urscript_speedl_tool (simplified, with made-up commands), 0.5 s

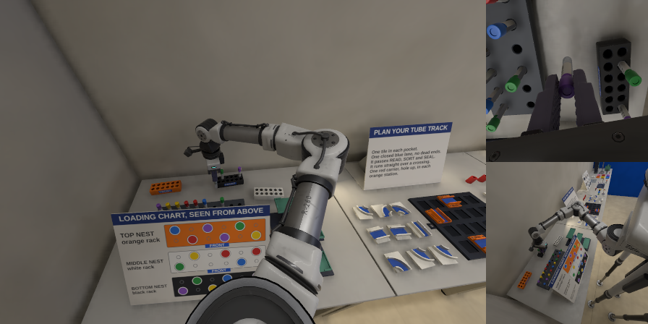R -120 529 488, -2 100 -1, -26 1 96, 15. Base. Camera 1465, 0 67 74, 100 0 0

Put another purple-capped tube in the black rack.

speedl(in_tool([-0.031, 0.103, 0.028, 0.00, 0.00, 0.11]), a=5)
rq_move(230)
set_base([0.000, 0.000, 0.000])
